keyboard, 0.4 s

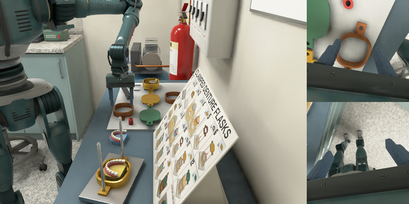R -446 122 488, 0 100 0, -76 0 -65, 110. L -132 438 913, 0 100 -5, -100 0 -8, 69. Base. Camera 1347, 0 43 90, 100 0 0

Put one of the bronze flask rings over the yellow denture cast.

L> f1 w32 i1 e3
